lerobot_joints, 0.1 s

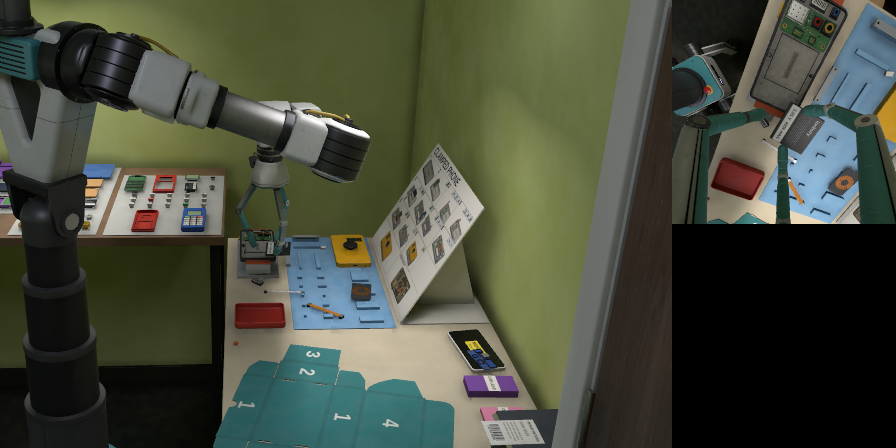R joints 59 52 -76 105 -111 84 -74, 444 -190 884, 0 0 -100, 58 -81 0, 59, tips 0 -33 200, 33 17 200, -33 17 200. Torso joints 461. Base. Camera -912 -1261 1677, 77 50 -39, 56 -82 4
{"j1.pos": 59.4, "j2.pos": 51.8, "j3.pos": -75.9, "j4.pos": 104.9, "j5.pos": -111.1, "j6.pos": 84.5, "j7.pos": -73.9, "grip.pos": 34, "thumb_x.pos": 0.0, "thumb_y.pos": -33.2, "thumb_z.pos": 199.7, "index_x.pos": 33.3, "index_y.pos": 16.8, "index_z.pos": 200.0, "middle_x.pos": -33.1, "middle_y.pos": 17.1, "middle_z.pos": 199.9, "t1.pos": 460.5, "forward.pos": 0.0, "left.pos": 0.0, "turn_left.pos": 0.0}

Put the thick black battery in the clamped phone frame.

{"j1.pos": 62.0, "j2.pos": 43.5, "j3.pos": -77.3, "j4.pos": 100.9, "j5.pos": -111.4, "j6.pos": 86.6, "j7.pos": -72.4, "grip.pos": 25, "thumb_x.pos": 0.0, "thumb_y.pos": -32.5, "thumb_z.pos": 200.0, "index_x.pos": 1.4, "index_y.pos": 11.8, "index_z.pos": 192.0, "middle_x.pos": -2.1, "middle_y.pos": 12.1, "middle_z.pos": 192.9, "t1.pos": 460.9, "forward.pos": 0.1, "left.pos": -0.1, "turn_left.pos": 0.0}
